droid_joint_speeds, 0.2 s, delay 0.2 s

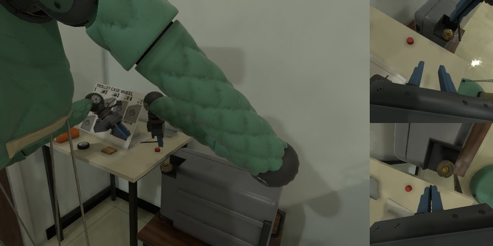R joints 26 45 -57 123 30 -90 -47, 585 -180 116, 28 -3 -96, -91 -33 -26, 4. L joints 2 9 -18 113 48 -85 127, 601 2 111, 12 -70 -70, -99 -17 0, 34. Torso joints 856. Base. Camera -261 -534 559, 90 27 -35, 31 -95 7

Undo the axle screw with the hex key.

[-0.04, 0.02, 0.09, -0.21, 0.48, -0.08, -0.03, 1.00, 0.00, 0.00, 0.00, 0.00, 0.00, 0.00, 0.00, 0.70, 0.000, 0.000, 0.000, 0.00]
